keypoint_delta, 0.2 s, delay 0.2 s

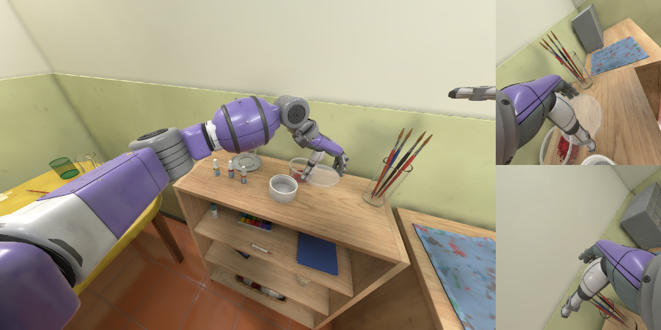R 375 64 263, -7 14 99, 100 -2 7, 96, tips 15 -12 123, 21 106 124, 4 106 125, -13 107 122. L 221 318 370, 10 99 -2, -99 10 -10, 96, tips 15 11 123, 21 -100 125, 4 -102 125, -13 -98 122. Camera 1368, 0 61 79, 100 0 0

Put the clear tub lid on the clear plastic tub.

R500500500 L470501573528502494497494513t500494501i500503501m500501500r500500500
